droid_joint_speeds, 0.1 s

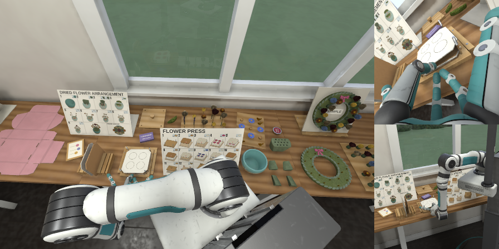R joints -72 73 103 -74 71 -3, 389 264 50, 79 -51 -34, -28 19 -94, 12, tips 0 -14 147, 113 -37 129, 8 12 147, -8 12 147, -110 -36 131. Torso joints 807. Base. Camera 3 153 942, 49 -30 -82, -52 -86 0

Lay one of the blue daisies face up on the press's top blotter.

[0.09, -0.15, 0.15, -0.09, -0.01, 0.00, 0.92, 0.000, 0.000, 0.000, 0.000, 0.000, 0.000, 0.000, 0.000, 0.000, 0.000, 0.000, 0.000, 0.000, 0.000, 0.000, 0.000, 0.000, 0.000, 0.00]
